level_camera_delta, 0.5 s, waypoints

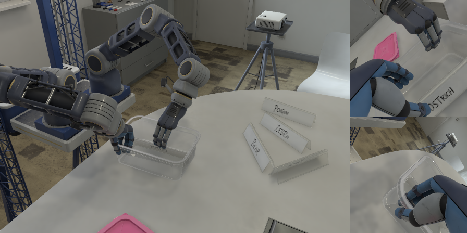R -158 597 732, -2 100 -5, 33 5 94, 1, tips 13 31 104, 18 45 105, 4 44 106, -11 42 102. L -33 576 767, -18 98 8, 44 1 90, 48, tips 13 -9 105, 18 -69 105, 3 -70 105, -11 -70 102. Camera 663, 1 55 84, 100 -1 0

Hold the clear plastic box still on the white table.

R498499495498501501536t500483500i500519500m500519499r501518500 L500409530500500500501t500500500i500500500m500500500r500500500
